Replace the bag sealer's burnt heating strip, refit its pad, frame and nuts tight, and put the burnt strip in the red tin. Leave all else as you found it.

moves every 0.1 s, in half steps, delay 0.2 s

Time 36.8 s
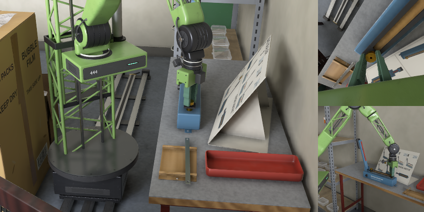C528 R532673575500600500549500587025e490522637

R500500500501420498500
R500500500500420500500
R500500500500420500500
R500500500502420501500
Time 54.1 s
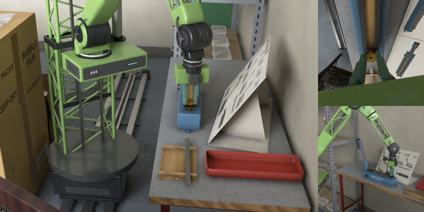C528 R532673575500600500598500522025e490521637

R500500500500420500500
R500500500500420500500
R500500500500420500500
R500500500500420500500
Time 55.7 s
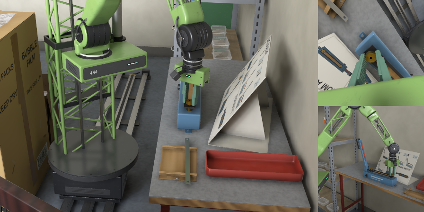C528 R532673575500600500412500547025e490521637

R500500500502422501500
R500500500500434500500
R500500500500448500511
R500500500500470500500
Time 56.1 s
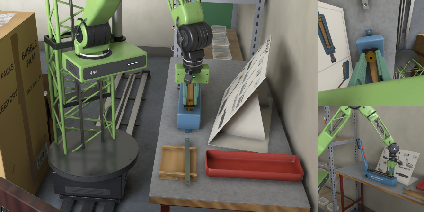C528 R532673575500600500401500489025e490521637

hold
hold
R500500500500504500500
R500500500500530500500
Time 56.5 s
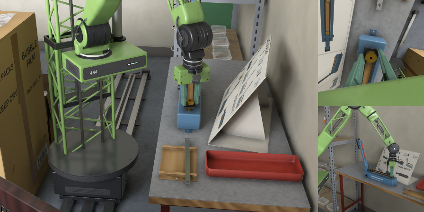C528 R532673575500600500406500465036e490521637

R500500500500562500500
R500500500500576500500
R500500500500580500500
R500500500500580500500
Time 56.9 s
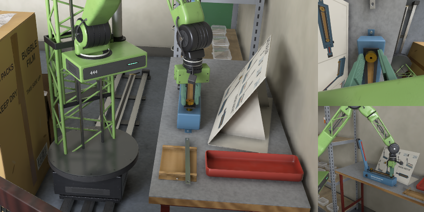C528 R532673575500600500400500495036e490521637

R500500500500580500500
R500500500500580500500
R500500500500580500500
R500500500500580500500
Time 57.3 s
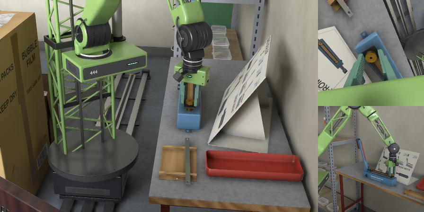C528 R532673575500600500412500547036e490521637

R500500500500578500500
R500500500500578500500
R500500500500580500500
R500500500500580500500
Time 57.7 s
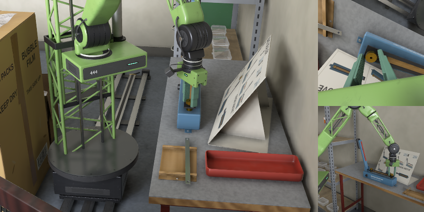C528 R532673575500600500454500589036e490521637

R500500500502580501500
R500500500502580501500
R500500500500580500500
R499500502500580500500
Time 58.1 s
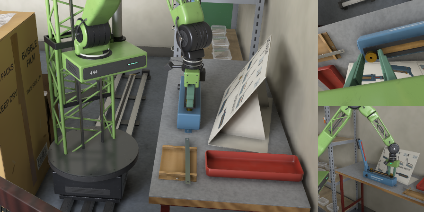C528 R532673575500600500513500599036e490521637

R500500500500578500500
R500500500499578502500
R500500500499580502500
R500500500500580500500
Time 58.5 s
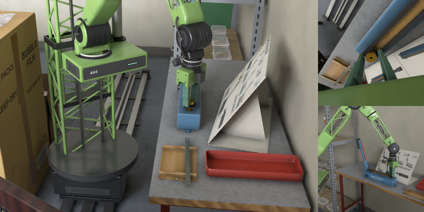C528 R532673575500600500572500569036e490521637

R500500500500580500500
R500500500500580500500
R502500501500580500500
R500500500500580500500
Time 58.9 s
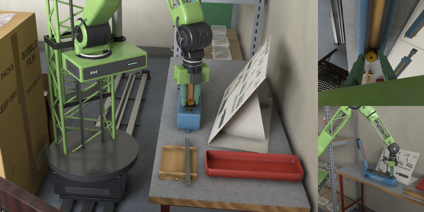C528 R532673575500600500597500523036e490521637

R500500500500580500500
R500500500500578500500
R500500500500578500500
R500500500500580500500
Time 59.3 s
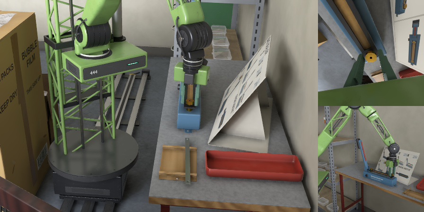C528 R532673575500600500593500463036e490521637

R500500500500580500500
R500500500499580502500
R500500500499580502500
R500500500500580500500
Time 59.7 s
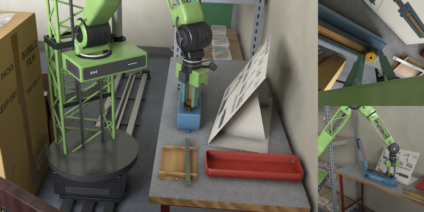C528 R532673575500600500556500417036e490521637

R500500500500580500500
R500500500500578500500
R500500500500568500500
R500500500500554500500
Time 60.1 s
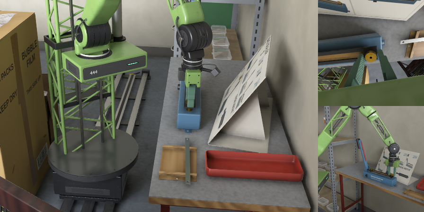C528 R532673575500600500491500400036e490521637

R500500500500532500500
hold
hold
R500500500500500500479
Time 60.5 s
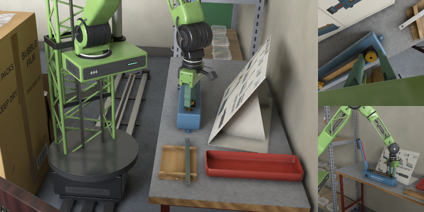C528 R532673575500600500458500409036e490521637

hold
hold
hold
hold
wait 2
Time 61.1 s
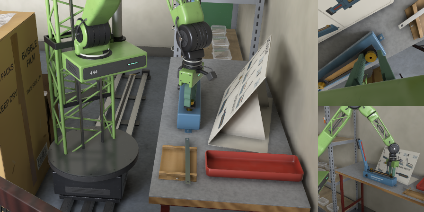C528 R532673575500600500458500409028e490521637

hold
hold
hold
R500500500500466500500
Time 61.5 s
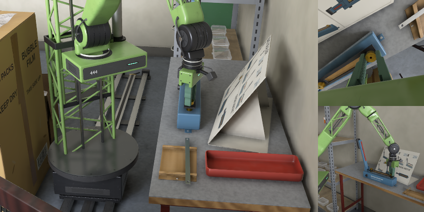C528 R532673575500600500458500409025e490521637

R500500500500432500500
R500500500500420500500
R500500500500420500500
R500500500500420500500
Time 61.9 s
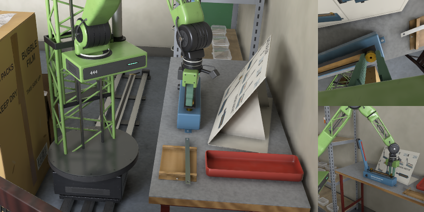C528 R532673575500600500497500400025e490521637

R500500500500420500500
R500500500500420500500
R500500500501420498500
R500500500501420498500
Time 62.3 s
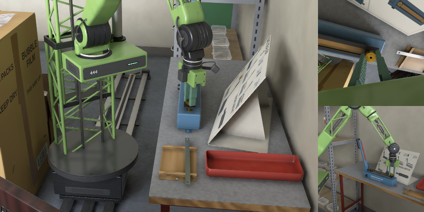C528 R532673575500600500555500416025e490521637

R500500500500420500500
R500500500500422500500
R500500500500422500500
R500500500500420500500
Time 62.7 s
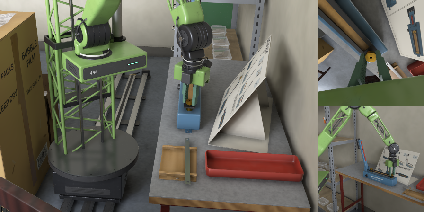C528 R532673575500600500590500456025e490521637

R500500500501420498500
R500500500500420500500
R500500500500420500500
R500500500501420498500
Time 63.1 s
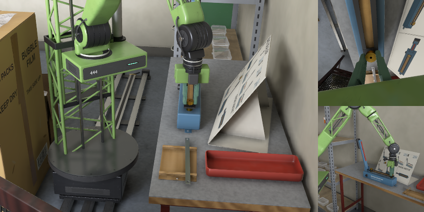C528 R532673575500600500599500514025e490521637

R500500500500420500500
R499500502500420500500
R499500502501420498500
R499500502502420501500
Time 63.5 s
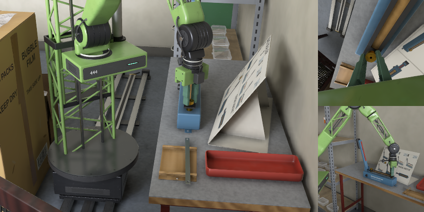C528 R532673575500600500573500568025e490521637

R500500500502420501500
R500500500501420498500
R500500500500420500500
R500500500500420500500
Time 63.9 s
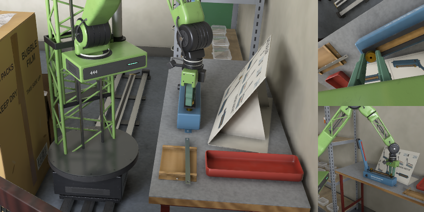C528 R532673575500600500521500598025e490521637

R500500500500420500500
R500500500500420500500
R500500500502420501500
R500500500500420500500
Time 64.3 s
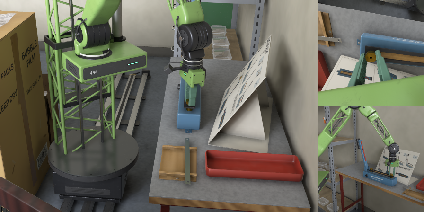C528 R532672575500600500461500592025e490521637

R500500500500422500500
R500500500502422501500
R500500500501420498500
R500500500500420500500
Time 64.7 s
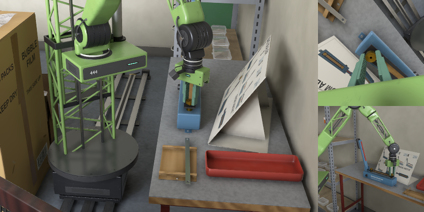C528 R532672575500600500412500548025e490521637

R500500500500420500500
R500500500500422500500
R498500499500434500500
R500500500500448500500
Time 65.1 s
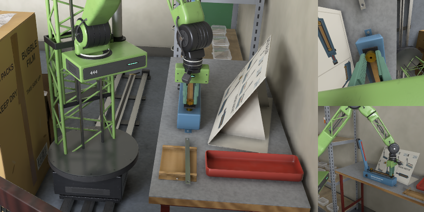C528 R532672575500600500401500489025e490521637

R500498500500470500500
R500494500
hold
hold
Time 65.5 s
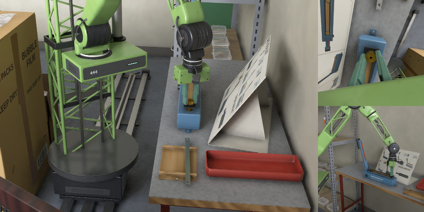C528 R532672575500600500406500465025e490521638

hold
R500490500
R502480501
R503476507500506500500
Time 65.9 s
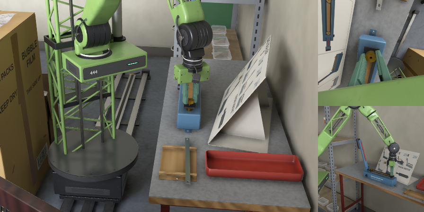C528 R532671575500600500406500465025e489521638

R508478513500514500500
R513482521500522500500
R515490527502530501500
R518494531502534501500
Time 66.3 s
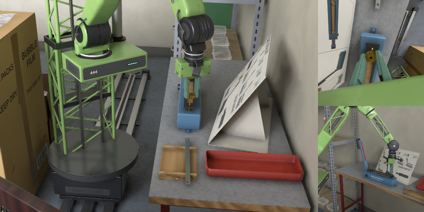C528 R533667577500600500404500472025e489519641

R521496533500536500500
R521496533500536500500
R522498532500538500500
R521498533500538500500
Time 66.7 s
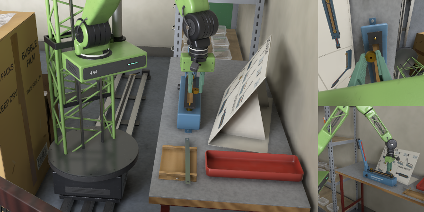C528 R537666584500600500400500498025e490517645

R520498535500536500500
R521500533500536500500
R523500535500538500500
R521502533500538500500
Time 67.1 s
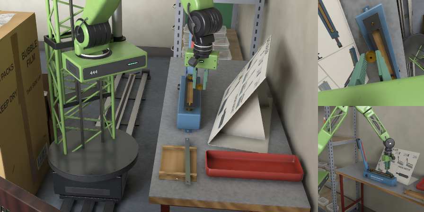C528 R542665591500600500403500526025e493515649

R518504534501536498500
R521508533501536498500
R521510533500538500500
R521514533500538500500
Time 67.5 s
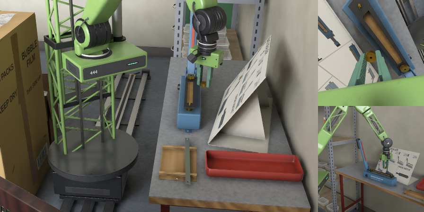C528 R547666599500600500415500552025e495515653

R521522533500538500500
R521534533500536500500
R521548533502536501500
R517566528500532500500
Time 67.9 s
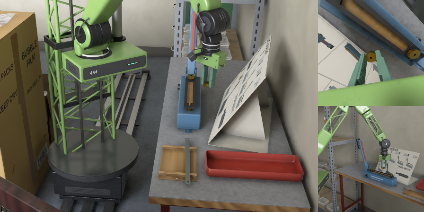C528 R551670606500600500433500575025e499515656

R515578524500526500500
R510576517500516500500
R503560507500508500500
R499542502
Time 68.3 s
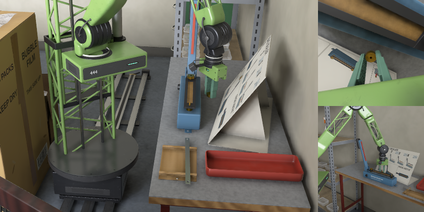C528 R555685612500600500451500587025e509522653

R500528500500500500512
hold
R500502500
hold
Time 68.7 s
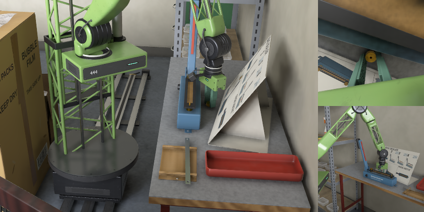C528 R555693613500600500453500588028e515528649

hold
hold
R500490500
R500478500
R500464500500494500500
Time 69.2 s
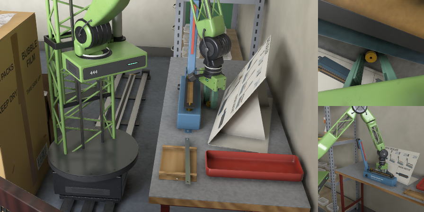C528 R555693613500600500453500588037e514528649

R500454500500486500500
R498438503500478500500
R495428504500470500500
R493422507500466500500
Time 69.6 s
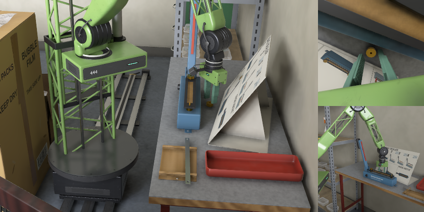C528 R555685613500600500447500585037e509522654

R491422510500464500500
R484426516500462500500
R478436522500462500500
R468454534500464500500
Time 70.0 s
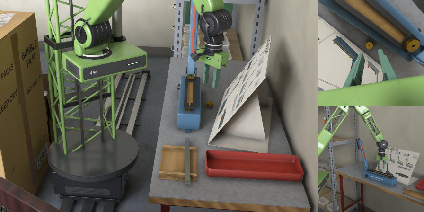C528 R553670614500600500429500570037e502514661

R458470544500464500500
R451488551502462501500
R450506553502464501500
R462518542502470501500
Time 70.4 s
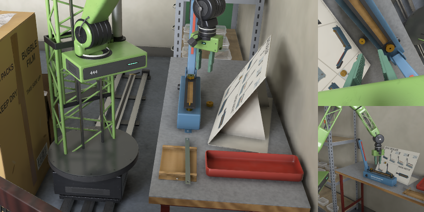C528 R547659621500600499412500548037e492506670

R474524528500476500500
R485524514500484500500
R494518506500490500500
hold
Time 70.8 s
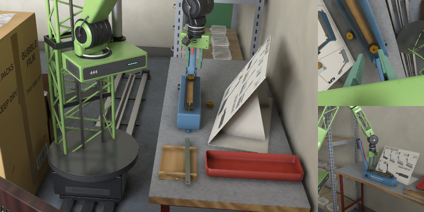C528 R538662630500600500403500526037e489503673

R500504500
hold
hold
hold
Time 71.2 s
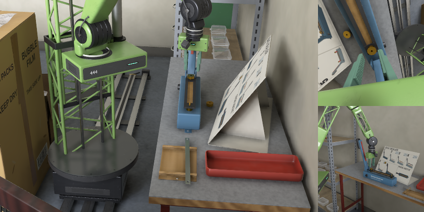C528 R537664631500600500402500521037e490504672

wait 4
R499508502
R499520502
R497530501
R498532499
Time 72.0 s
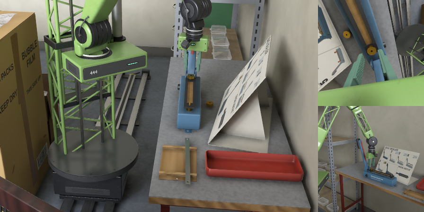C528 R537666631500600500402500521037e492505671

R498528499
R500524500
R499512502
hold
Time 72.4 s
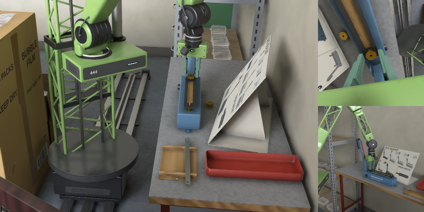C528 R537672631500600500402500521037e495508668

hold
R500500500500500500478
hold
hold
hold
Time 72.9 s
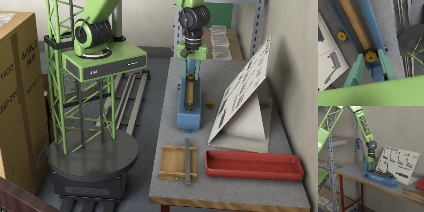C528 R537673631500600500402500521037e496508668

hold
hold
R500500500
hold
